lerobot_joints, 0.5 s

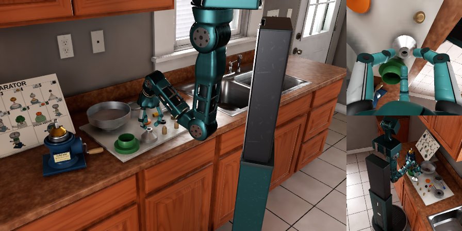R joints 20 -4 132 -14 -89 -162, 371 -131 96, 1 0 -100, -73 68 -1, 44, tips 0 -30 152, 26 15 152, -26 15 152. Torso joints 804. Base. Camera -73 959 752, 26 -85 -46, -96 -29 1
{"j1.pos": 20.3, "j2.pos": -4.0, "j3.pos": 131.6, "j4.pos": -14.3, "j5.pos": -89.0, "j6.pos": -161.7, "grip.pos": 29, "thumb_x.pos": 0.0, "thumb_y.pos": -30.0, "thumb_z.pos": 152.4, "index_x.pos": 26.1, "index_y.pos": 15.1, "index_z.pos": 152.4, "middle_x.pos": -26.0, "middle_y.pos": 15.0, "middle_z.pos": 152.2, "t1.pos": 804.1, "forward.pos": 0.0, "left.pos": 0.0, "turn_left.pos": 0.0}

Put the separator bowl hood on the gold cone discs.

{"j1.pos": 19.9, "j2.pos": -6.0, "j3.pos": 127.4, "j4.pos": -14.6, "j5.pos": -83.4, "j6.pos": -160.0, "grip.pos": 30, "thumb_x.pos": 0.0, "thumb_y.pos": -30.7, "thumb_z.pos": 152.5, "index_x.pos": 26.6, "index_y.pos": 15.1, "index_z.pos": 152.3, "middle_x.pos": -26.6, "middle_y.pos": 15.1, "middle_z.pos": 152.1, "t1.pos": 804.1, "forward.pos": 0.0, "left.pos": 0.0, "turn_left.pos": 0.0}
